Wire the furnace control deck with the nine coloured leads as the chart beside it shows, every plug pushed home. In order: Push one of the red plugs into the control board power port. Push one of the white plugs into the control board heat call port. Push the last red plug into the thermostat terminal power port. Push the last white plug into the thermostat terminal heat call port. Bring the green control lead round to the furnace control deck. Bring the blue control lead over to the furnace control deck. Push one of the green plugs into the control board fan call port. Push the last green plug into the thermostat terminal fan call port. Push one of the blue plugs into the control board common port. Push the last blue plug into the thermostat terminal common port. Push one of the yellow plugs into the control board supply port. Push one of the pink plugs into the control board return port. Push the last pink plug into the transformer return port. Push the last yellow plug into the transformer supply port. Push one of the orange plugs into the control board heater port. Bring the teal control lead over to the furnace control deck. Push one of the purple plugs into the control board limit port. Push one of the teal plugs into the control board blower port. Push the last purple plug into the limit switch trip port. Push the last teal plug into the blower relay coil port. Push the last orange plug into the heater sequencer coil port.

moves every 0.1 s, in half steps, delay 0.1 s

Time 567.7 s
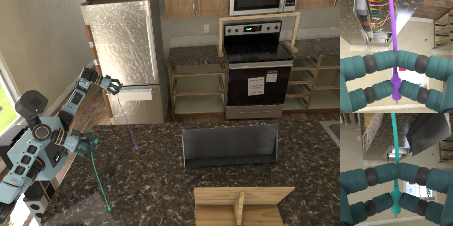C532 R408660452579558518477500597000t519496608i519506608m481509607r481490607e328674392 L413660586581557511487501599000t519504607i519494607m481490606r481510606e334672634

hold
hold
hold
hold
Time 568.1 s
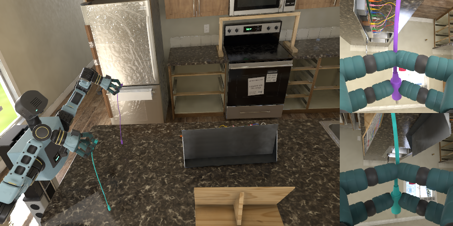C532 R408660452579558518477500597000t519496608i519506608m481509607r481490607e328674392 L413660586581557511487501599000t519504607i519494607m481490606r481510606e334672634

hold
hold
hold
B499502499
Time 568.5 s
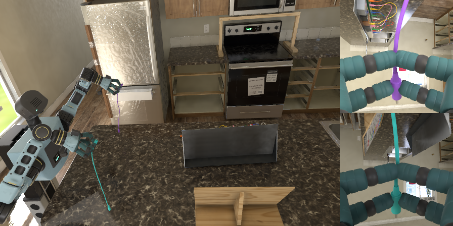C532 R408660452579558518478500597000t519496608i519506608m481509607r481490607e328674392 L413660586581557511487501599000t519504607i519494607m481490606r481510606e334672634

B497506497
B495511495
B493517493
B490522491
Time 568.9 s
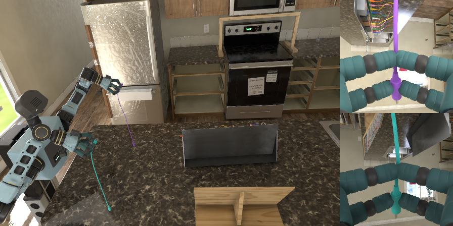C532 R407660452579558518478500598000t519496608i519506608m481509607r481490607e326674394 L413660587581557510487500599000t519504607i519494607m481490606r481510606e334672636

B488526489
B487530487
B485535485
B483539483
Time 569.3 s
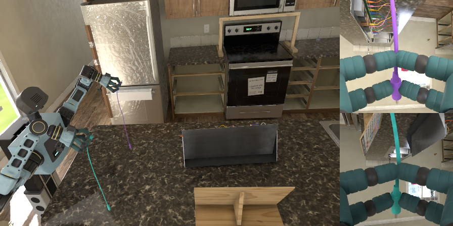C532 R400660461580558515481500598000t519496608i519506608m481509607r481490607e318674405 L410660595582557507491501600000t519504607i519494607m481490606r481510606e333672646

B481543481
B480547480
B478550478
B477553477
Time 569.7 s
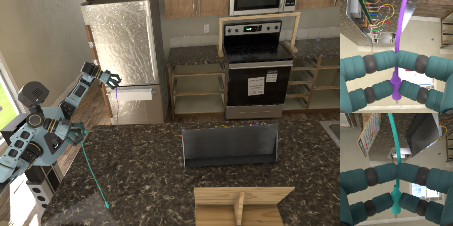C532 R390660474581558511487500599000t519496608i519506608m481509607r481490607e304674423 L407660607582557503496501600000t519504607i519494607m481490606r481510606e333672663

B476556476
L498500502 B475559474
B474562473
B473564473
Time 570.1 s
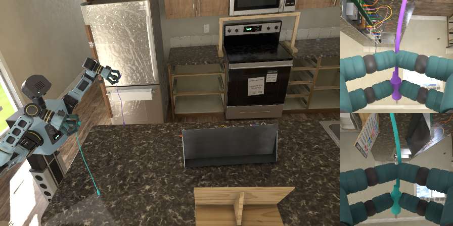C532 R377660492581558505494500600000t519496608i519506608m481509607r481490607e288674447 L405660624582557497504501600000t519504607i519494607m481490606r481510606e335672684

B472565472
B472566471
B472567471
B471568471
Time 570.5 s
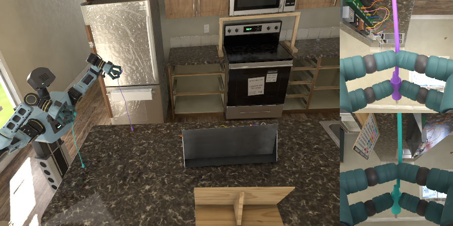C532 R364660514582558498503500600000t519496608i519506608m481509607r481490607e272674477 L403660643581557489512501599000t519504607i519494607m481490606r481510606e339672709

B471568471
B471568471
B472567471
B472566471
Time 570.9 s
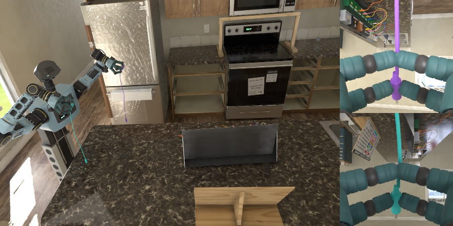C532 R353660539581558490512500599000t519496608i519506608m481509607r481490607e258674510 L403660664580557482521501598000t519504607i519494607m481490606r481510606e345672735

B472565472
B473563472
B474561473
B475559475
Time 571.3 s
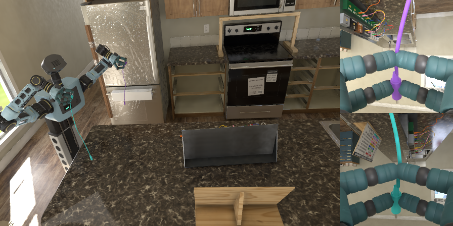C532 R344660563580558483521500598000t519496608i519506608m481509607r481490607e247674542 L405660683578557475530501596000t519504607i519494607m481490606r481510606e353672759

B476557476
Lr500483485 B477553477
B478550478
B480546480
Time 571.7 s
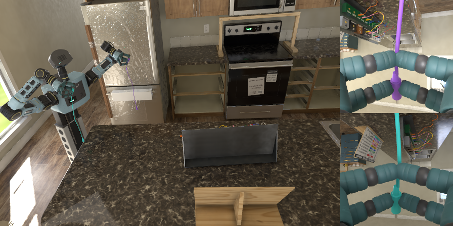C532 R338660585578558477528500596000t519496608i519506608m481509607r481490607e240674571 L408660700576557469537501593000t519504607i519495607m481490606r481510606e362672779

B482542482
B483538483
Li500518483 B485535485
B487530487
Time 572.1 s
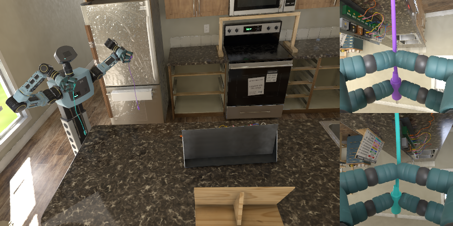C532 R335660601577558473533500594000t519496608i519506608m481509607r481490607e235674594 L411660712574557465542501591000t519504607i519494607m481490606r481510606e370672794

B489525489
B491521491
B493516493
B495511495
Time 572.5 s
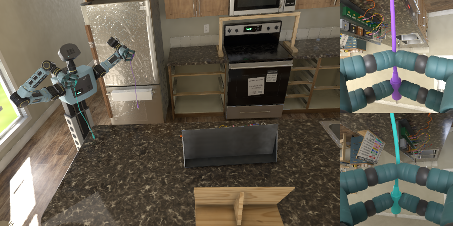C532 R334660612576558470537500593000t519496608i519506608m481509607r481490607e234674607 L414660720573557462545501589000t519504607i519494607m481490606r481510606e375672803

B497506498
hold
B500500499
B501501499
